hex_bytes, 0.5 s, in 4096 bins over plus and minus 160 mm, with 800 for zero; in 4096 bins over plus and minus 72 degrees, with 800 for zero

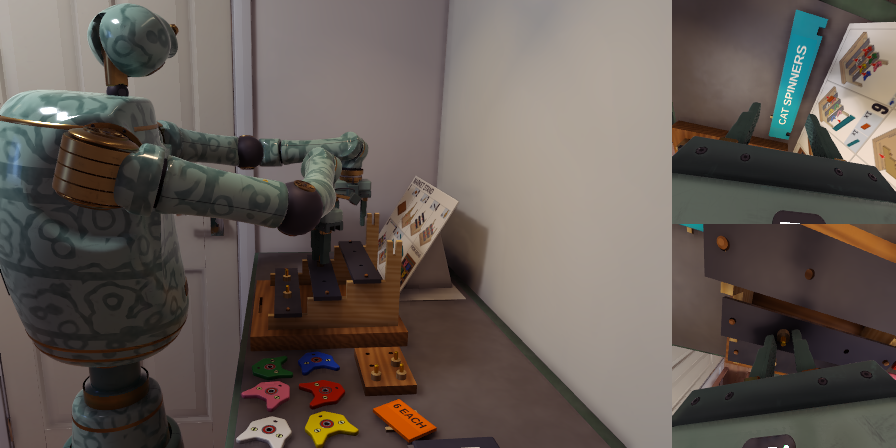R -29 368 1153, 0 100 1, 59 0 -81, 23. L 46 352 1439, 0 100 0, 99 0 15, 63. Base. Camera 504, 0 24 97, 100 -2 0

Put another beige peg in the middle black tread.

7FD818734800800800C948008008008008008006C7800800800
